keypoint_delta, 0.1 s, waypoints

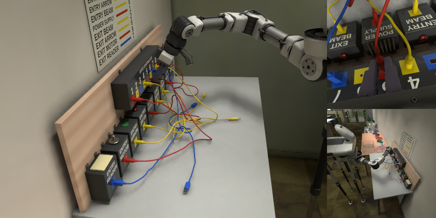R -62 433 1098, -51 85 11, -23 0 -97, 11. Base. Camera 643, -4 47 88, 100 8 0

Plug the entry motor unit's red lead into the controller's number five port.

R496500500498500489502500511 B500500500
